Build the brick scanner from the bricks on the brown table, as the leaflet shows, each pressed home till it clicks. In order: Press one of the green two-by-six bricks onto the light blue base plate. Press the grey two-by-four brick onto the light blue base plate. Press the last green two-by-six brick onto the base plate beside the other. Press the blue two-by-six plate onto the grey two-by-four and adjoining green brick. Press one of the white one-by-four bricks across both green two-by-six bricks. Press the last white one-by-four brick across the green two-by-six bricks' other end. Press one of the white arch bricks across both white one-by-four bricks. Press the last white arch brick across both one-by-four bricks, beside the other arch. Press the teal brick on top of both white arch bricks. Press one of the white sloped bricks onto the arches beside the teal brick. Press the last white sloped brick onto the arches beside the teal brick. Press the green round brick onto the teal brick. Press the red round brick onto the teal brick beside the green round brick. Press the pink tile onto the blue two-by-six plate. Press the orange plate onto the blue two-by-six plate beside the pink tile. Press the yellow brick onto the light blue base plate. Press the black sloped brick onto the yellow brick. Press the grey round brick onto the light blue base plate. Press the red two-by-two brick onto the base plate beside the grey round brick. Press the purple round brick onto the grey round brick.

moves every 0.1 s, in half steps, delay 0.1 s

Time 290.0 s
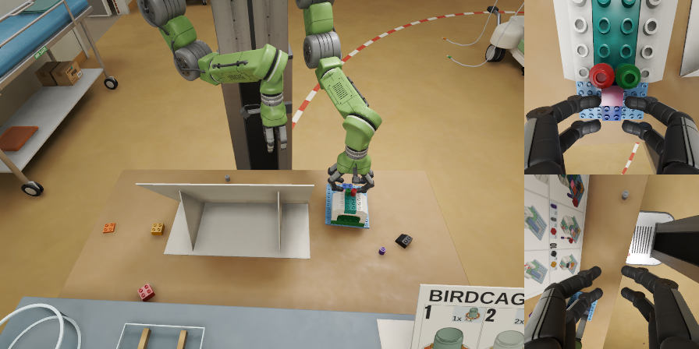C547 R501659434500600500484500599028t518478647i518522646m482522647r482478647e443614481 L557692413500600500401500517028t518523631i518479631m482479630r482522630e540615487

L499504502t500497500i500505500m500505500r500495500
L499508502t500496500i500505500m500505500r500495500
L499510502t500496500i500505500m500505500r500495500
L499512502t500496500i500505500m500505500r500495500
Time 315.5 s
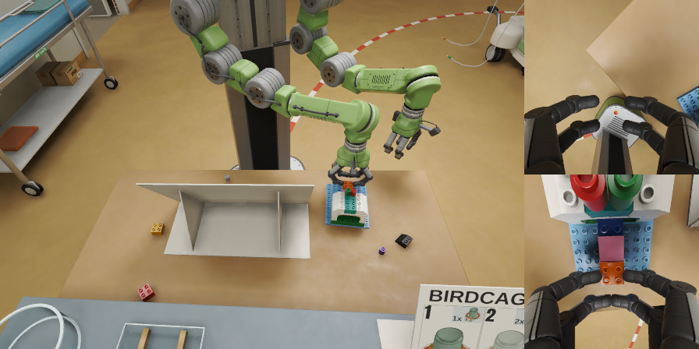C547 R558693420500600499402500518025t518481631i518522631m482505630r482493630e496632467 L603685444500600500427500432030t518523631i518477631m482477631r482523630e558642504

hold
R494500501
R499500502
R503500500
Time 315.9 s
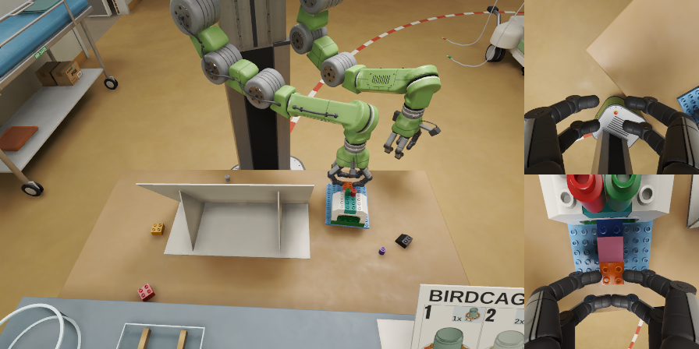C547 R558694420501600499402501518025t518481631i518522631m482505630r482493630e495633467 L603685444500600500427500432030t518523631i518477631m482477631r482523630e558642504

R502500501
R497500500
R496502502
R496504502
hold
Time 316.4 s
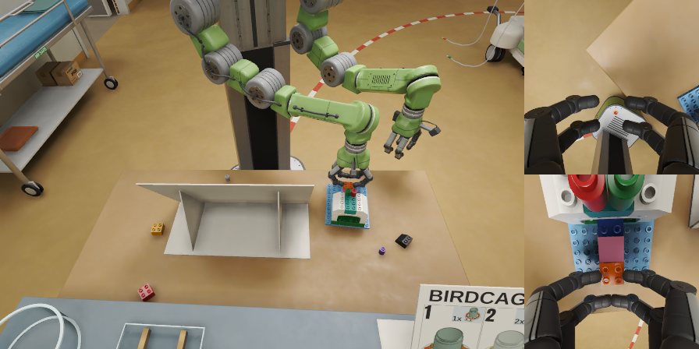C547 R558694420501600499402501518025t518481631i518522631m482505630r482493630e496633467 L603685444500600500427500432030t518523631i518477631m482477631r482523630e558642504

hold
Rt500506498i500490496m500492496r500508496
R496506502t500509496i500486494m500488493r500512493
R496508502
R496512502m500488492
R496518502
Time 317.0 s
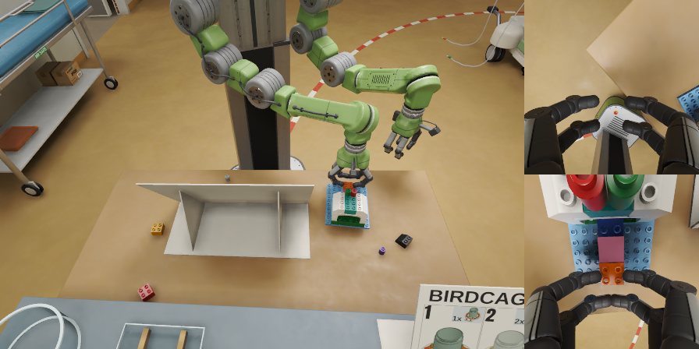C547 R558694420501600499402501518025t518481631i518522630m482505630r482494630e496633467 L603685444500600500427500432030t518523631i518477631m482477631r482523630e559642504

R496522502
R496518502
R495516503502500501500
R495506503
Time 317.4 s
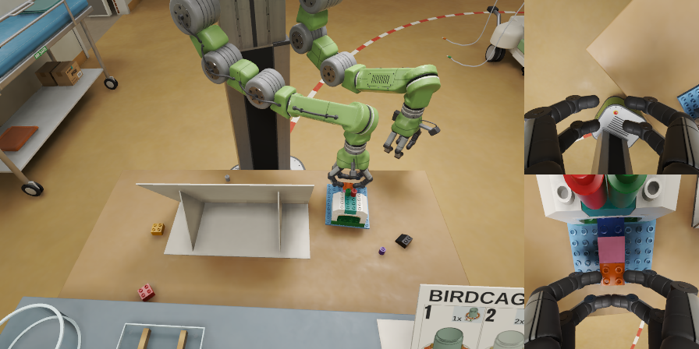C547 R558695420501600498402501518026t518481630i518522630m482505630r482494630e496633467 L603685444500600500427500432030t518523631i518477631m482477631r482523630e559642504

R495498503
R496496502
hold
hold
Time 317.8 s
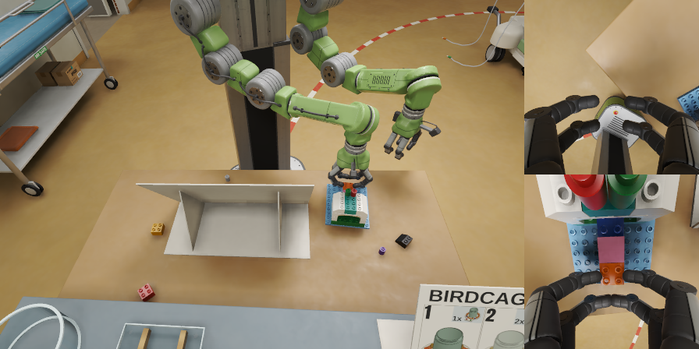C547 R558695420500600499402501518025t518481631i518522631m482505630r482494630e496633467 L603685444500600500427500432030t518523631i518477631m482477631r482523630e559642504

Rt500505498i500493497m500494497r500506497
R498496503t500500499i500500499m500499500r500501500
Rt500499500i500501500m500501500r500499500
Rt500498500i500502500m500502500r500498500
Rt500497500i500503500m500503499r500497499
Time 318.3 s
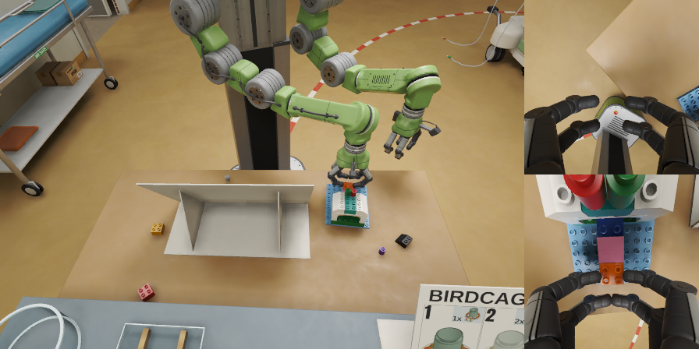C547 R558694420500600499402501518026t518480631i518522631m482506631r482492631e495633467 L603685444500600500427500432030t518523631i518477631m482477631r482523630e558642504

Rt500494500i500508500m500512499r500488499
R497498500t500490501i500512505m500520500r500481500
Rt500491500i500512506m500520500r500482500
Rt500496499i500506503
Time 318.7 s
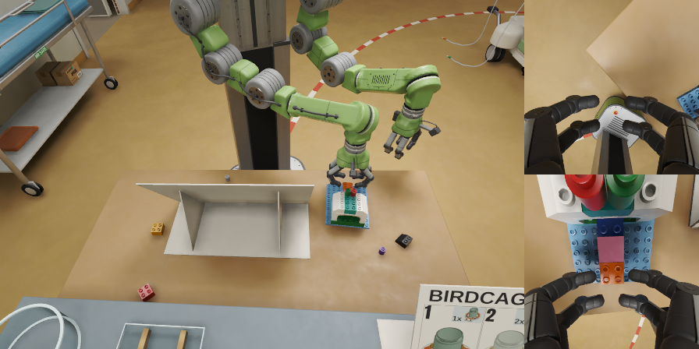C547 R558694420500600499402501518044t518472631i518532634m482521631r482478630e495633467 L603685444500600500427500432030t518523631i518477631m482477631r482523630e558642504

Rt500500499i500501498
R499494502i500497496r500498500
R496490502i500496496
R488476503i500496497
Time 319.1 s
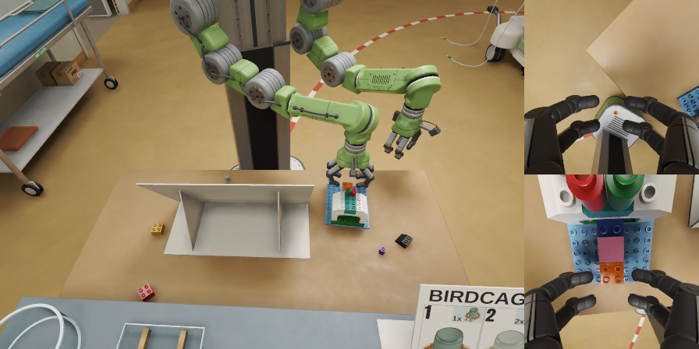C547 R558694420500600499402501518047t518470630i518533633m482530630r482471630e496633467 L603685444500600500427500432030t518523631i518477631m482477631r482523630e558642504

R470462502
R439462503
R408470504
R384480506
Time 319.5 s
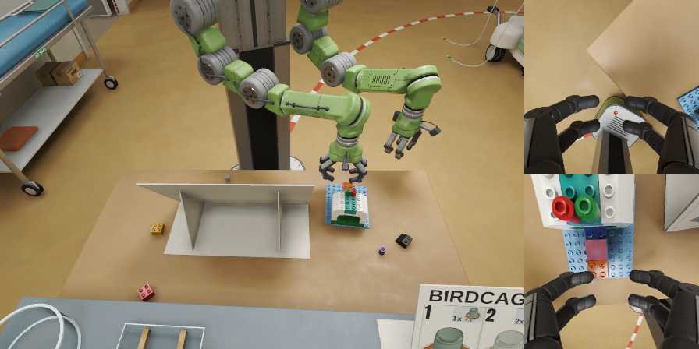C547 R550687421501600499402501518044t518470630i518530630m482530630r482471630e491633468 L603685444500600500427500432030t518523631i518477631m482477631r482523630e558642504

R369484505
R367488505
R371490506502500504500
R385494507
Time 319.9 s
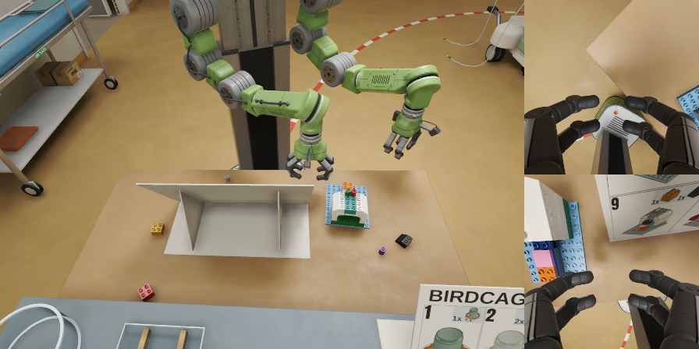C547 R524684421502600499402502518044t518470630i518530630m482530630r482471630e473638476 L603685444500600500427500432030t518523631i518477631m482477631r482523630e559642504

R404498503
R432508503
R458514502
R480512502
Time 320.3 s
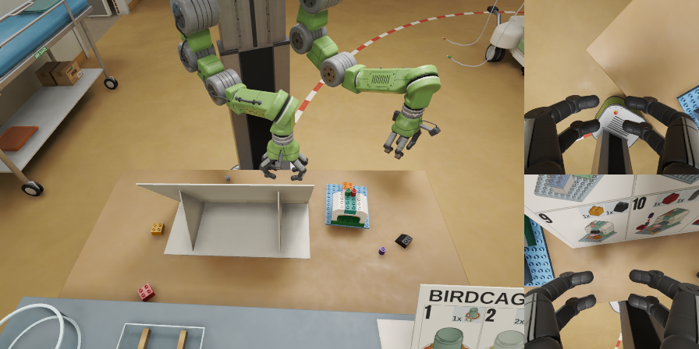C547 R506684422501600499402501518044t518470630i518530630m482530630r482471630e462639482 L603685444500600500427500432030t518523631i518477631m482477631r482523630e559642504

hold
hold
hold
hold
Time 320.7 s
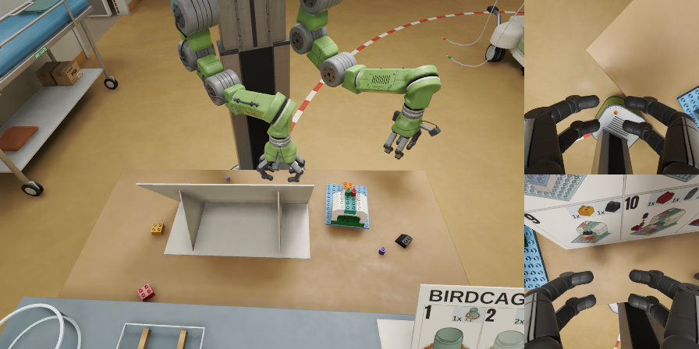C547 R505685422500600500402500518044t518470630i518530630m482530630r482471630e461640483 L603685444500600500427500432030t518523631i518477631m482477631r482523630e559642504

R497492500e501496498 L499492502e502494501
R497480500e501484498 L499480502e502482501
R499464502e502472497 L499464502e500470500
R500454503e502462497 L499454502e501462498
R499452502e502460497 L499452502e501458498
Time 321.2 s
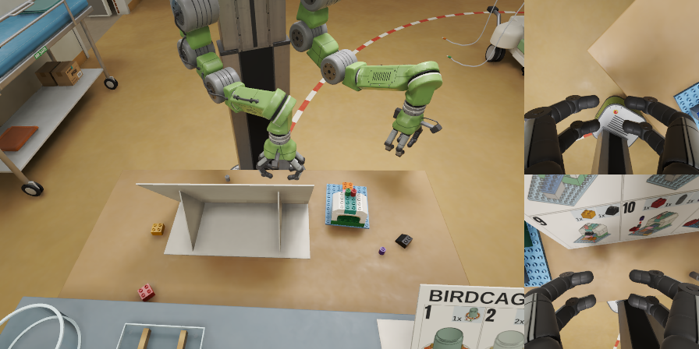C547 R505682422500600500402500518044t518470630i518530630m482530630r482471630e461637483 L603681444500600500427500432030t518523631i518477631m482477631r482523630e559638504

R497458500e501460498 L499456502e500458500
R499460502e501460498 L499460502e500460500
R499460502e501458498 L497458500e500460500
R499458502e500458500 L497456500e500460500
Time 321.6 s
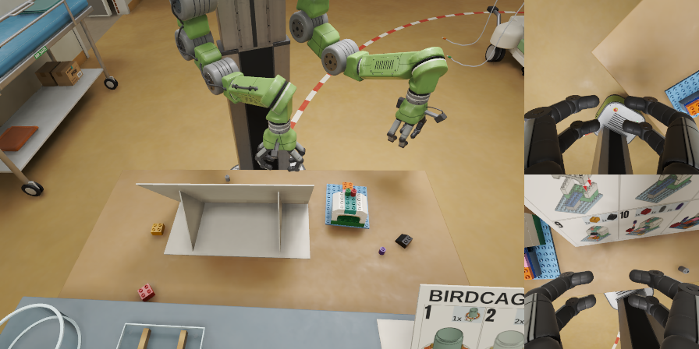C547 R505672422500600500402500518044t518470630i518530630m482530630r482471630e461628483 L603672444500600500427500432030t518523631i518477631m482477631r482523630e559629504

R498460503e500460500 L499458502e500460500
R498460503e500460500 L499460502e500462500
R499458502e501460498 L498460503e500460500
R499458502e501460498 L499458502e500460500
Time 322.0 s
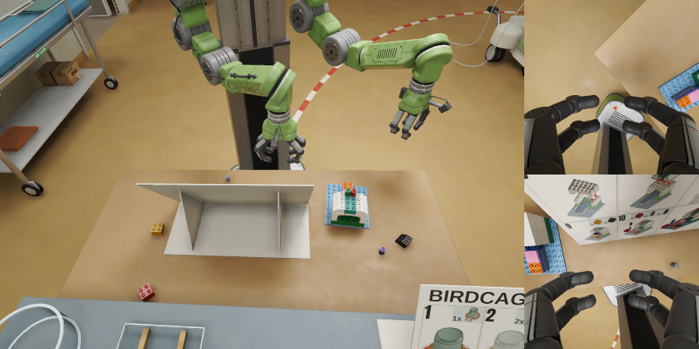C547 R505664422500600500402500518044t518470630i518530630m482530630r482471630e461620483 L603663444500600500427500432030t518523631i518477631m482477631r482523630e559621504

R499460502e501462498 L499460502e500462500
R499462502e501462498 L499460502e500464500
R497462500e501462498 L499462502e500464500
R497462500e501464498 L499462502e500464500
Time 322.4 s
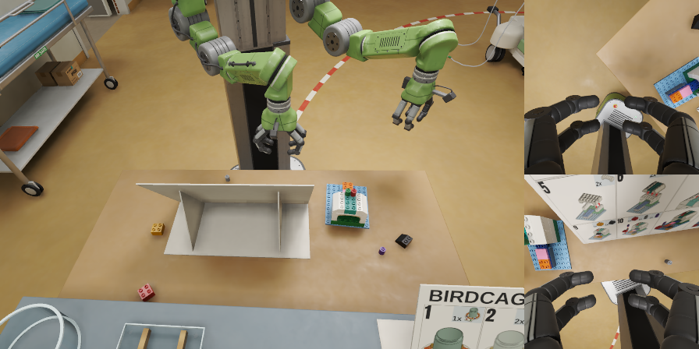C547 R505656422500600500402500518044t518470630i518530630m482530630r482471630e461611483 L603655444500600500427500432030t518523631i518477631m482477631r482523630e559613504

R499468502e500466500 L499468502e500466500
R499478502e499472502 L499478502e500472503
hold
hold
